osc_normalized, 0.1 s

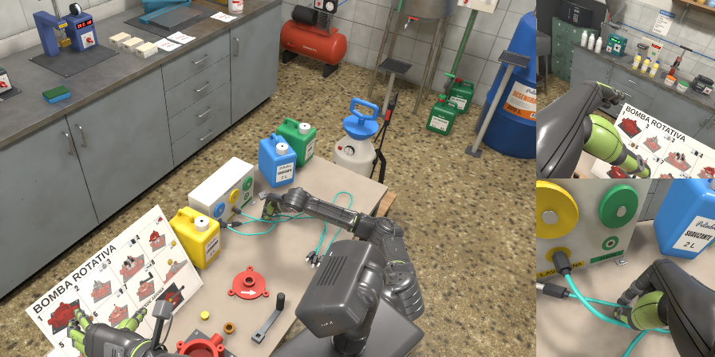R 622 -300 21, 19 30 -94, 83 -56 -1, 0, tips 16 37 125, 17 53 126, 6 44 67, -10 40 59, -21 39 53. L 336 340 406, 79 -33 -52, -48 -86 -18, 96, tips 15 12 123, 21 -106 124, 4 -106 125, -13 -107 122, -28 -104 102. Base. Camera -193 432 1180, 55 -50 -66, -64 -76 4

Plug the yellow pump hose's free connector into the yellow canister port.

[0.000, -0.062, 0.023, -0.001, 0.001, 0.042, 1.00, 0.000, 0.000, 0.000, 0.000, 0.000, 0.000, 0.000, 0.000, -0.006, 0.000, 0.000, 0.000, 0.000, 0.000, 0.000, 0.000, 0.000, 0.000, 0.000, 0.000, 0.000, -1.00, 0.000, 0.000, 0.000, 0.000, 0.000, 0.000, 0.000, 0.000, 0.000, 0.000, 0.000, 0.000, 0.000, 0.000, 0.000, 0.000, 0.000, 0.000]
